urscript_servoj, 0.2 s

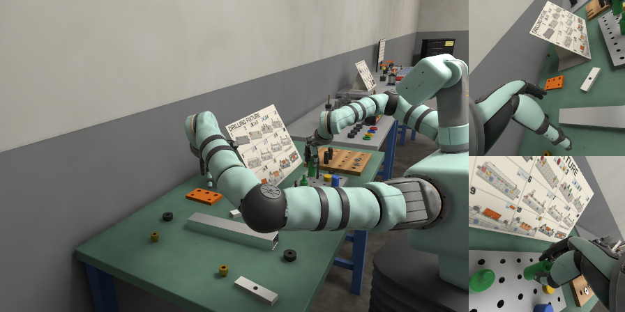R joints 113 44 -82 105 110 -118 150, 537 -55 120, 0 0 -100, 90 -44 0, 20, tips 12 23 104, 21 53 105, 5 58 106. L joints 74 89 -39 86 129 -86 13, 570 393 193, 0 0 -100, -87 50 0, 81, tips 13 10 103, 18 -89 104, 3 -90 105. Torso joints 173. Base. Camera -171 914 589, 72 -61 -34, -66 -75 -4
servoj([1.9800, 0.7728, -1.4395, 1.8291, 1.9257, -2.0557, 2.6134]) # right
rq_move(191) # right
set_thumb([0.012, 0.023, 0.104]) # right
set_index([0.021, 0.053, 0.105]) # right
set_middle([0.005, 0.058, 0.106]) # right
servoj([1.2879, 1.5533, -0.6801, 1.5010, 2.2498, -1.4988, 0.2255]) # left
rq_move(0) # left
set_thumb([0.013, 0.010, 0.103]) # left
set_index([0.018, -0.089, 0.104]) # left
set_middle([0.003, -0.090, 0.105]) # left
set_torso([0.173])
set_base([0.000, 0.000, 0.0000])

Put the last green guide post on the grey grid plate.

servoj([1.9488, 0.7611, -1.4557, 1.8446, 1.8779, -2.0327, 2.6309]) # right
rq_move(237) # right
set_thumb([0.014, 0.036, 0.100]) # right
set_index([0.019, 0.046, 0.103]) # right
set_middle([0.005, 0.051, 0.103]) # right
servoj([1.2868, 1.5580, -0.6781, 1.5038, 2.2532, -1.4982, 0.2248]) # left
set_base([0.000, 0.000, 0.0001])
